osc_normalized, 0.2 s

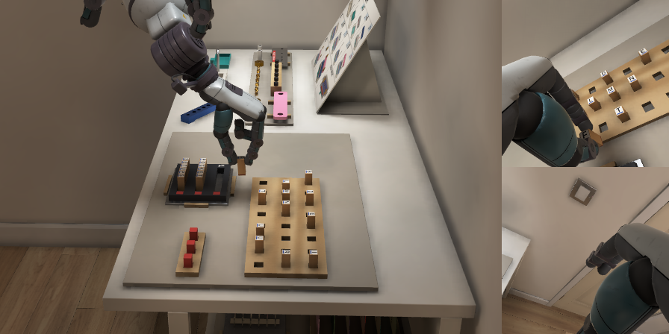R 669 -182 522, 0 0 -100, 100 0 0, 119, tips 21 -14 152, 30 130 154, 6 130 155. L 681 292 105, 0 1 -100, -97 -25 -1, 2, tips 21 -41 153, 24 -71 155, 9 -55 79. Camera 984 -1036 768, -19 87 -45, 98 21 -1

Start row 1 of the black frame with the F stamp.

[0.000, 0.000, 0.000, 0.000, 0.000, 0.000, -1.00, 0.000, 0.000, 0.000, 0.000, 0.000, 0.000, 0.000, 0.000, 0.000, -0.185, 0.207, -0.008, 0.000, 0.000, 0.000, 1.00, 0.000, 0.000, 0.000, 0.000, 0.000, 0.000, 0.000, 0.000, 0.000]
